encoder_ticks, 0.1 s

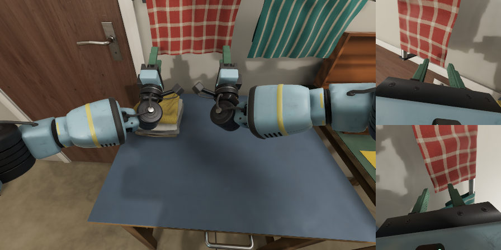R joints 128 15 -123 85 -23 -82 37, 734 -86 1030, 91 0 41, -41 1 91, 46. L joints 106 28 -90 88 -45 -68 21, 735 134 1022, 91 1 42, 42 0 -91, 46. Torso joints 340. Base. Head 3 46. Camera 217 4 1242, 70 4 -72, 5 -100 0
3508,2223,652,3013,1786,1112,2472,46,3249,2367,1025,3045,1540,1277,2285,46,340,0,0,2048,2082,2568

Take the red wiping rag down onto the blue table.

3507,2219,657,2986,1786,1135,2477,46,3251,2357,1028,3017,1537,1294,2295,46,340,0,0,2048,2082,2568
